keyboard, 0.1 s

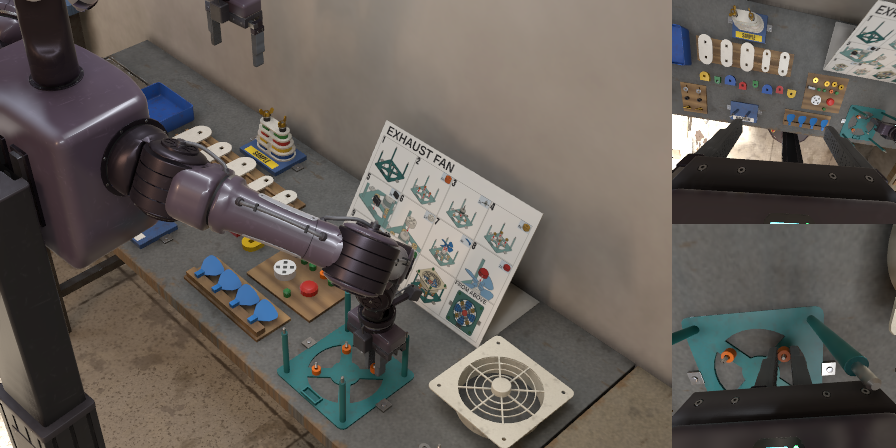R 63 1423 1241, 0 100 0, 67 0 -74, 16. L -202 985 1672, 0 100 0, 73 0 -68, 110. Base. Camera 1452, -1 65 76, 100 1 0

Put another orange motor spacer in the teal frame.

R> f1 x9
